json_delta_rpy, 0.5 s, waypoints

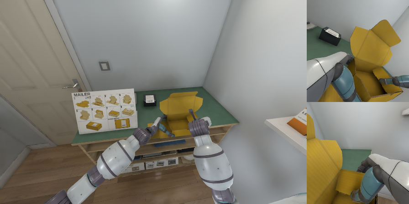R 591 -424 933, 62 -1 -79, 2 -100 2, 59, tips 21 17 153, 30 96 155, 5 97 155. L 606 -230 916, -9 -91 -41, -99 10 -1, 119, tips 22 23 146, 31 -146 142, 6 -143 149. Base. Camera 150 -15 1529, 77 -14 -62, -18 -98 0

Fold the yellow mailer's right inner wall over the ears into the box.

{"right": {"position": {"x": 3.4, "y": 1.3, "z": -12.4}, "rotation": {"roll": -0.2, "pitch": 0.1, "yaw": 0.0}, "grip": 0.47, "thumb": {"thumb_x": -2.4, "thumb_y": 3.9, "thumb_z": 0.2}, "index": {"index_x": -0.2, "index_y": 0.6, "index_z": 0.2}, "middle": {"middle_x": 0.3, "middle_y": -0.4, "middle_z": 0.5}}, "left": {"position": {"x": 0.5, "y": 0.0, "z": -3.1}, "rotation": {"roll": 0.1, "pitch": 0.4, "yaw": 0.1}, "thumb": {"thumb_x": -1.7, "thumb_y": -20.7, "thumb_z": 6.0}, "index": {"index_x": 0.3, "index_y": 6.0, "index_z": 2.9}, "middle": {"middle_x": -1.8, "middle_y": 15.9, "middle_z": 3.0}}}
